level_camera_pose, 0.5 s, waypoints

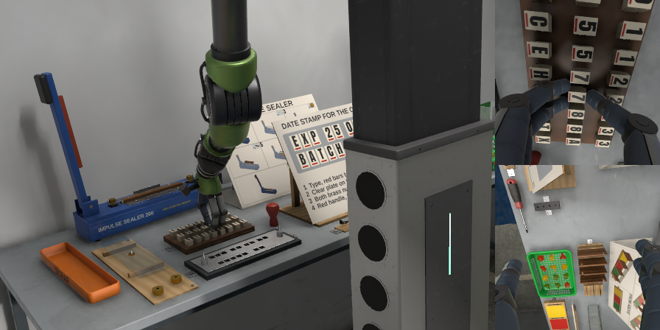R 461 243 1893, 0 100 0, -57 0 82, 126, tips 0 -75 146, 12 74 147, -12 74 147. L -146 577 1468, 0 100 0, -57 0 82, 17, tips 0 18 146, 12 -16 147, -12 -16 147. Base. Camera 605, -2 28 96, 100 9 0
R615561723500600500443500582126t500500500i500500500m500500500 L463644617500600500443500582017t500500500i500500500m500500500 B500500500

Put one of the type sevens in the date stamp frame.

L463644617500600500443500582000t500496498i500503499m500504499
